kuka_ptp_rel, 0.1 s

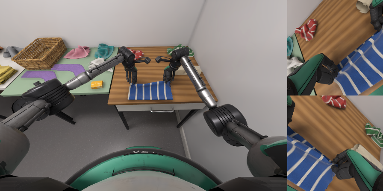R joints 42 15 -26 77 24 -93 17, 549 -158 863, -39 -2 -92, 92 6 -39, 0, tips 19 48 121, 24 59 126, 5 51 124, -13 50 122, -27 52 109. L joints 63 21 -67 73 50 -81 42, 542 64 863, -40 3 -92, -92 7 40, 0, tips 13 -47 121, 21 -52 126, 4 -55 126, -13 -47 122, -28 -49 109. Torso joints 304. Base. Head 0 52. Camera 104 0 1348, 57 0 -82, 0 -100 0

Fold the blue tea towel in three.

R: PTP_REL {A1 1.86, A2 -1.04, A3 -0.30, A4 -4.01, A5 0.03, A6 0.69, A7 -0.90}
L: PTP_REL {A1 0.58, A2 -1.70, A3 0.16, A4 -3.90, A5 0.77, A6 0.40, A7 -1.93}
